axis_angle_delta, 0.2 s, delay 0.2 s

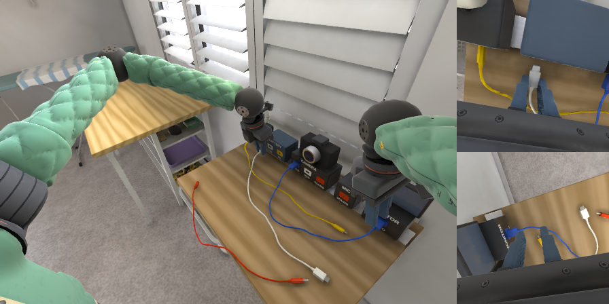R 794 36 134, 4 -20 -98, -98 -21 0, 25. L 702 431 52, 19 6 -98, 29 -96 0, 15. Camera 459 -151 575, 16 76 -64, 95 -30 -12

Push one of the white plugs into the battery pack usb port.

right position: 0.0 0.0 0.0
left position: 1.1 0.3 0.0; rotation: 0.30 -0.58 -0.76 0.7; gripper: 0.0
